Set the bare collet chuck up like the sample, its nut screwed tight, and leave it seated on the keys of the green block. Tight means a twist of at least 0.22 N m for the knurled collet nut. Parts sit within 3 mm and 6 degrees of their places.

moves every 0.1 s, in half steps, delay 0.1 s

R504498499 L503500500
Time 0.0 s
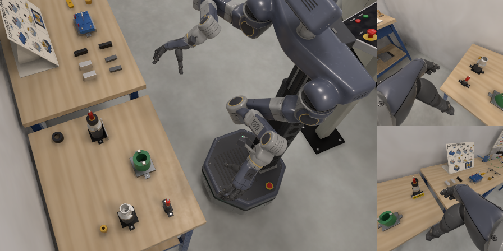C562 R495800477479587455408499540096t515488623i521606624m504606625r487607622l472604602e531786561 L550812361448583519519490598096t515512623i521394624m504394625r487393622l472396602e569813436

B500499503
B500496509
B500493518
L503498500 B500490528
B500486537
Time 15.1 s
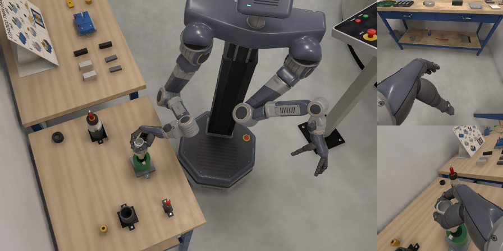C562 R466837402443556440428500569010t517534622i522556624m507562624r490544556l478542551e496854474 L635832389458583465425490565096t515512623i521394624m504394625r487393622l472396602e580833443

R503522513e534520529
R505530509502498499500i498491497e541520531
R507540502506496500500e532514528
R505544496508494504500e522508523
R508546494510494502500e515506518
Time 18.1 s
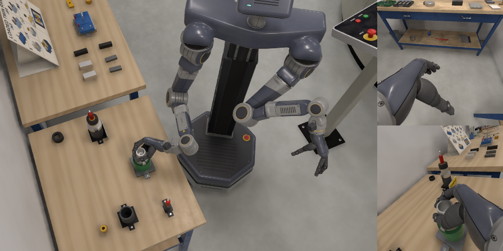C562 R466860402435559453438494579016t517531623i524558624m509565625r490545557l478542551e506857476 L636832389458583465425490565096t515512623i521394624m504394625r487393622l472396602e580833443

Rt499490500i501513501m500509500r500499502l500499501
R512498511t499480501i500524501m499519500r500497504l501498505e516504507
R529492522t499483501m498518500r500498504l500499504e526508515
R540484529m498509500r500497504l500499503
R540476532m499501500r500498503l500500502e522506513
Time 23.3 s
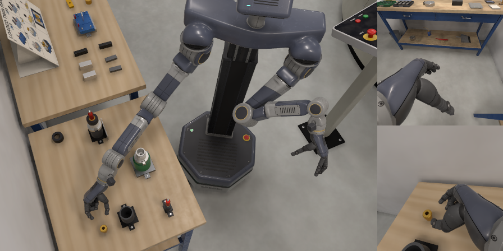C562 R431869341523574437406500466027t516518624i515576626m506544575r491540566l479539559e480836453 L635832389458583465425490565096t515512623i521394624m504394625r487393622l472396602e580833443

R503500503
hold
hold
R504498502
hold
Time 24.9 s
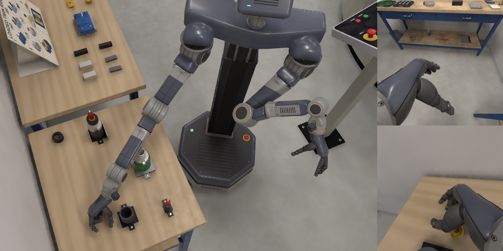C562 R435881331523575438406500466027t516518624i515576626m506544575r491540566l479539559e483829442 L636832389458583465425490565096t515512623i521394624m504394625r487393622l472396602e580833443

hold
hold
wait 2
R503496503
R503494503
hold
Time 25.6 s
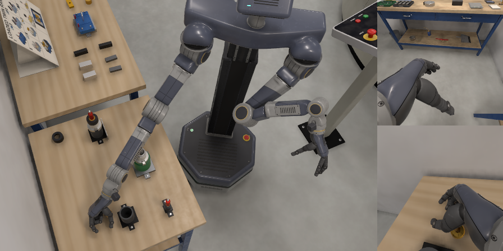C562 R435881331523575438406500466027t516518624i515576626m506544575r491540566l479539559e483829442 L636832389458583465425490565096t515512623i521394624m504394625r487393622l472396602e580833443

hold
hold
R502474506500498500500
R502446509498496501500
R497424518497494500500e479510531
R496416529499490498500
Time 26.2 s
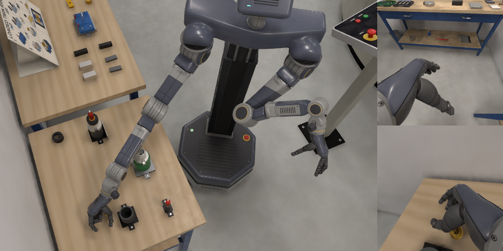C562 R435873332524575438407500464027t516518624i515576626m506544575r491540566l479539559e481831446 L636832389458583465425490565096t515512623i521394624m504394625r487393622l472396602e580833443

R493426545499488498500
R492446556499486498500
R490472566499484498500
R488492570497484500500
R490514566497484500500
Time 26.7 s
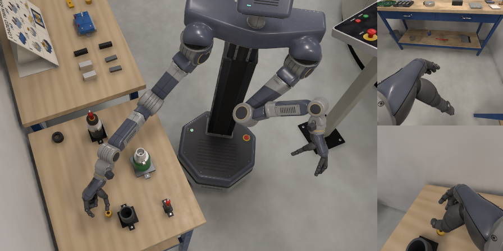C562 R433860346532574440412500453027t516518624i515576626m506544575r491540566l479539559e477837459 L636832389458583465425490565096t515512623i521394624m504394625r487393622l472396602e580833443

R495528554499484498500
R501538533499486498500
R507544512499490498500
R514540491
R520536478500498500500
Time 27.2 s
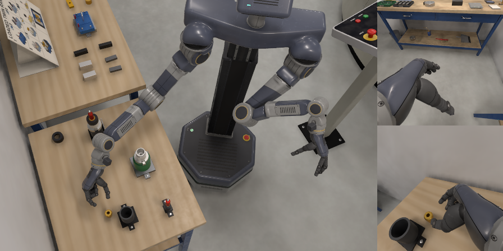C562 R432869356539572443418500443027t516518624i515576626m506544575r491540566l479539559e479841464 L635832389458583465425490565096t515512623i521394624m504394625r487393622l472396602e580833443

R524536472
R522536474
R519534476e501492483
R516526482
R508514491
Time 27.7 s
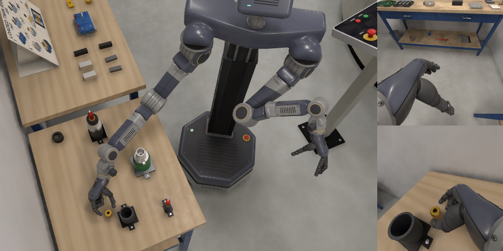C562 R438879348540572444418500443027t516518624i515576626m506544575r491540566l479539559e480839459 L636832389458583465425490565096t515512623i521394624m504394625r487393622l472396602e580833443

R506504498
R504498502
hold
Rt500504500i500495500
Rt500505500i500494500
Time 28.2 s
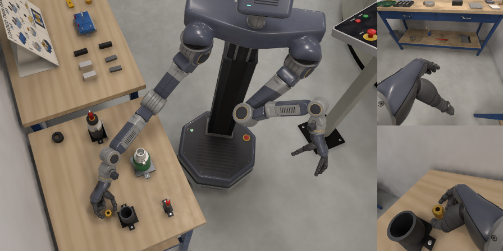C562 R438881347540572443418500443026t516518625i515575626m506543575r491540566l479539559e480839459 L636832389458583465425490565096t515512623i521394624m504394625r487393622l472396602e580833443

R503496503t499505500i500494500
R503496503500498500500t500504500i500494500
Rt500504500i500494500
Rt500504500i500499500
Rt500505500
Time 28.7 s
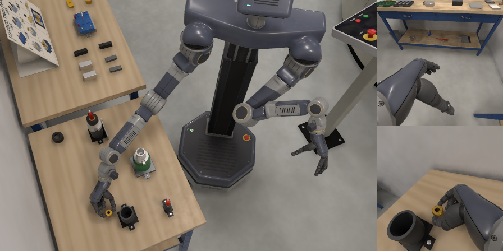C562 R438881347540572444419500442016t515525625i515568626m506543575r491540566l479539559e480839459 L635832389458583465425490565096t515512623i521394624m504394625r487393622l472396602e580833443

Rt500505499i501491498m500500499
Rt501511497i502484496m500500497r499500497l500501498
Rt501516495i502479494l501500497
Rt501517495i502482494m500500497r500500497l501501497
Rt501518495i502482494m500500497r500500497l501501498
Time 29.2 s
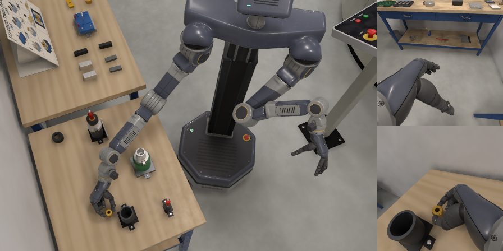C562 R438881347540572444419500442014t515526624i515565625m506544572r490540563l479539556e480839458 L635832389458583465425490565096t515512623i521394624m504394625r487393622l472396602e580833443

R503494503m500500497r500500497l501501498
R504480505500504500500m500500497r500500497l500500498
R506462508500508500500
R516438523498518501500i503483495m500500497r500501497l500500498
R526420541500528500500
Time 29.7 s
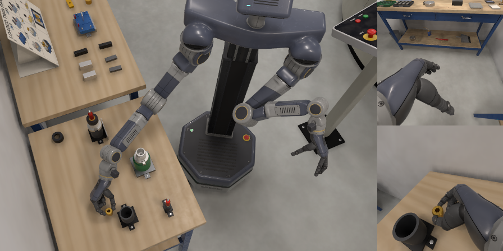C562 R440873349536572441415500448014t515526624i515565625m506544567r490540559l479540553e482843463 L635832389458583465425490565096t515512623i521394624m504394625r487393622l472396602e580833443

R536414559500532500500m500500497r500501498l500501498
R541418570500534500500
R544428578500534500500t502518495m500501498r500501499l500501499
R547434581500534500500
R549438584500534500500
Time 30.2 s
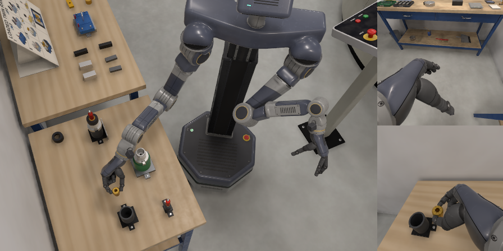C562 R448855366517572433403500475014t515526624i515565625m506544564r490541557l478541551e493852471 L636832389458583465425490565096t515512623i521394624m504394625r487393622l472396602e580833443

R552442587500534500500m500501499r499501499
R552448590500536500500
R555454590502536499500
R555462587502536499500
R551472583502536499500
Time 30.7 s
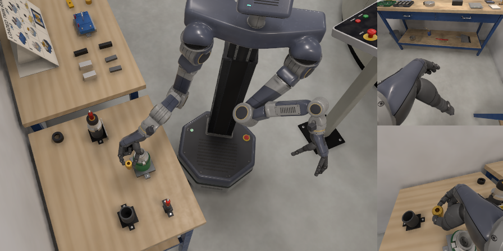C562 R462840392492572431401500512015t515526624i515565625m506546563r490542556l478541551e508858479 L636832389458583465425490565096t515512623i521394624m504394625r487393622l472396602e580833443

R546488574502536499500
R539502562501534502500
R528516542501526502500
R516524523502520499500
R508518509
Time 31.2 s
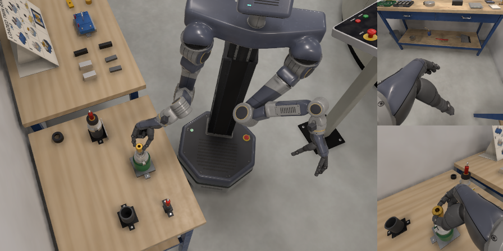C562 R469841406473572436408500539015t515526624i515565625m506546563r490542556l478541551e515859484 L636832389458583465425490565096t515512623i521394624m504394625r487393622l472396602e580833443

hold
R501500502
hold
hold
R501498502
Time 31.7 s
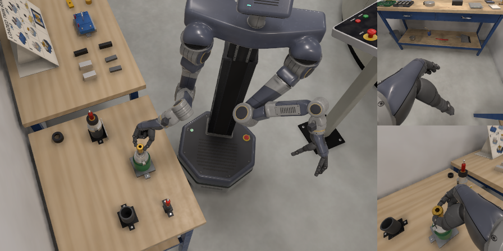C562 R470842406472572437408500540015t515526624i515565625m506546563r490542556l478541551e515859484 L636832389458583465425490565096t515512623i521394624m504394625r487393622l472396602e580833443

R500500500
hold
hold
R500498503
hold
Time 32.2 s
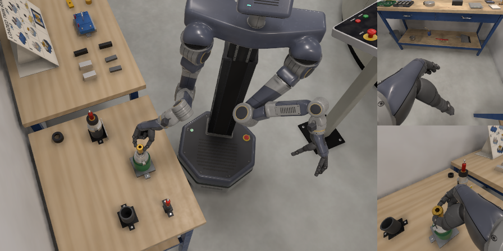C562 R469842406472572437408500540015t515526624i515565625m506546563r490542556l478541551e515859484 L636832389458583465425490565096t515512623i521394624m504394625r487393622l472396602e580833443

hold
R500512503
R500526503500502497500
R501532504t503518495r500501499
R503532503500500500500
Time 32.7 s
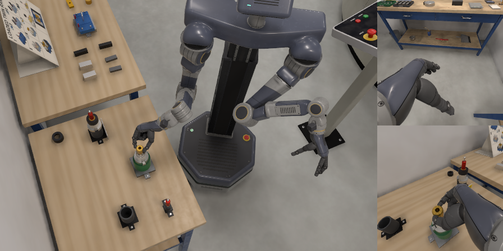C562 R469847406473573437409501541015t515526624i515565625m506546563r490543556l478541551e517860487 L636832389458583465425490565096t515512623i521394624m504394625r487393622l472396602e580833443

R503528503
R501520502
R501510502
hold
hold
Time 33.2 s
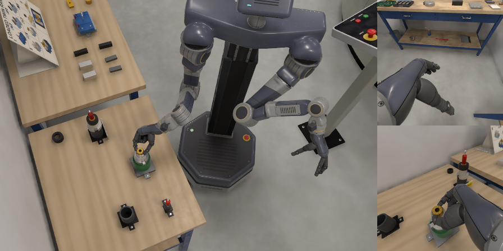C562 R469852406473573437409501541015t516526624i515565625m506546563r490543556l478541551e521860491 L636832389458583465425490565096t515512623i521394624m504394625r487393622l472396602e580833443

Rt501514496i502487496
R501496504t500505499i500495499
R505482512t500499500i500501500
R511468517500498500500
R524468506498496501500t500499500i500502500
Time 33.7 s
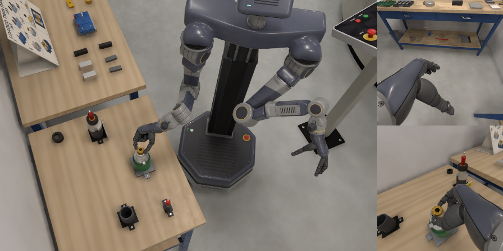C562 R470849408473573437408501540016t516525624i515567626m506546563r490543556l478541551e520860491 L636832389458583465425489565096t515512623i521394624m504394625r487393622l472396602e580833443

R538476486497492503500t500497500i500505500m500499503r500499502l500499502
R556486461496490501500t499497500m500499506r500497503l500499504
R570494441496488501500r500498506l500499503e464496460
R577504430494488502500t499500500m500500506r500499503l501499505
R575512427494490502500m500499505r500500502l501499504
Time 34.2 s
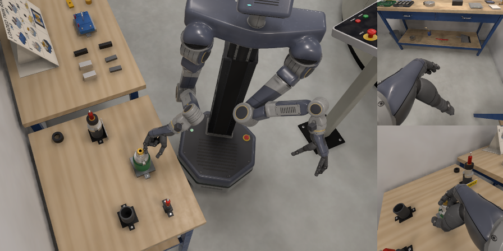C562 R486846396478570432405500531021t515522624i515572626m506544569r490540561l478540555e514859483 L636832389458583465425490565096t515512623i521394624m504394625r487393622l472396602e580833443

R571520422496490501500m500500502r500500502l501499504
R562528422496490501500m500500502
R552540422496488501500m500500502r500500502
R539546428496490501500r500500502
R520542446497492500500r500500502
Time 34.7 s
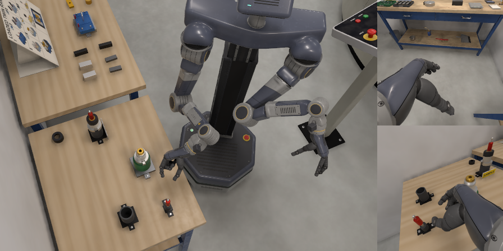C562 R502855374483566427403500523020t515522624i515572626m506544574r490540564l479539559e510856469 L636832389458583465425490565096t515512623i521394624m504394625r487393622l472396602e580833443

R506534466r500500502
R500520484
R500506497500498500500
hold
hold
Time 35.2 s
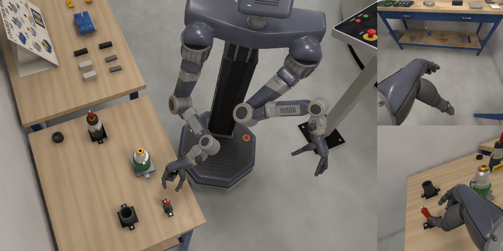C562 R503860369484566427402500521020t515522624i515572626m506544574r490540566l479539560e510856468 L636832389458583465425490565096t515512623i521394624m504394625r487393622l472396602e580833443

hold
R496510485
R491522468
R491528461
R491530461t500504500i500495500
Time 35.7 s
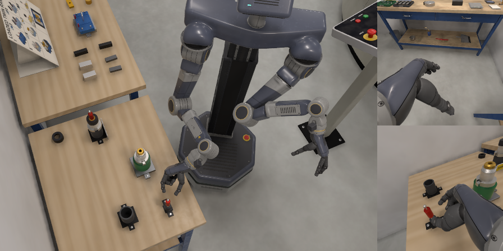C562 R501864363484566427402500521020t515522624i515572626m506544574r490540566l479539560e509855464 L636832389458583465425490565096t515512623i521394624m504394625r487393622l472396602e580833443

R493528464t500505500e489488475
R495524473t500505500i500494500e490490479
R496512485t500504500i500494500
R500504497t500504500i500494500
Rt500504500i500494500
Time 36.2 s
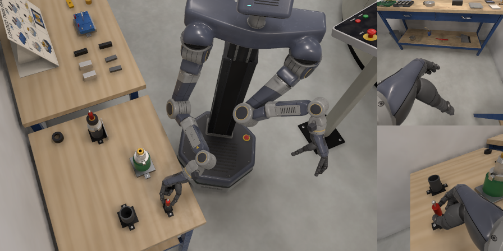C562 R500869357485566427402500521009t515529624i515563626m506544574r490540566l479539560e508853460 L636832389458583465425490565096t515512623i521394624m504394625r487393622l472396602e580833443

Rt500504500i501494500
Rt500503499i501495498
Rt500509497i501491496m500500498r500500498l500501498
Rt501515495i502486494m500500497r500500497l501500497
Ri502487496m500500497r500500497l501500497
